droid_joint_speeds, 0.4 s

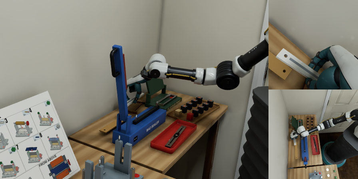R joints 24 31 66 16 -57 19, 533 -529 79, 0 0 -100, 88 -47 0, 19, tips 15 32 124, 23 65 125, 6 65 125, -10 41 57, -22 40 52. Torso joints 452. Base. Camera 715 1134 748, -11 -93 -34, -99 9 7

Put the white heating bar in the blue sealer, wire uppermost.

[-0.24, -0.19, 0.90, -0.42, -0.73, 0.55, 0.96, 0.000, 0.000, 0.000, 0.000, 0.000, 0.000, 0.000, 0.000, 0.000, 0.001, 0.004, -0.002, 0.000, 0.000, 0.000, 0.000, 0.000, 0.000, 0.000]
